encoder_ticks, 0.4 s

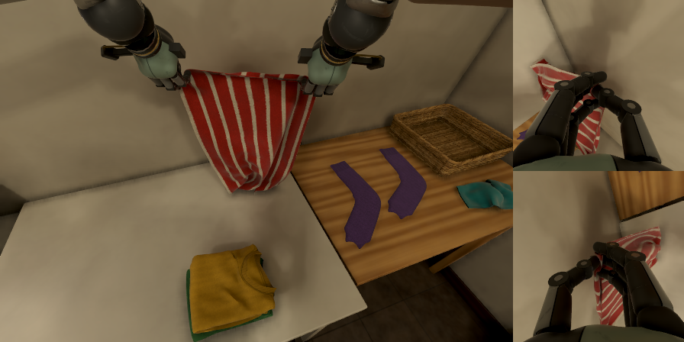R joints 131 30 -107 106 -72 -10 -13, 655 -118 1269, 72 1 -70, -70 2 -72, 0, tips 0 -6 142, 23 2 144, 0 11 146, -23 3 145. L joints 131 42 -106 108 -73 -10 -25, 659 205 1277, 72 0 -70, 70 -1 72, 0, tips 0 -2 143, 23 2 143, 0 -15 149, -23 4 144. Torso joints 784. Base. Head 2 47. Camera 136 3 1510, 68 2 -73, 3 -100 0
3534,2386,836,3260,1229,1938,1900,0,0,-6,142,23,2,144,0,11,146,-23,3,145,3534,2527,842,3281,1223,1933,1761,0,0,-2,143,23,2,143,0,-15,149,-23,4,144,784,0,0,2048,2068,2582

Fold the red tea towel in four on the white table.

3564,2400,853,3267,1220,1919,1894,0,0,1,139,23,2,144,0,2,143,-23,3,144,3572,2537,872,3268,1207,1936,1741,0,0,-10,138,23,3,144,0,1,144,-23,4,144,784,0,0,2048,2068,2582
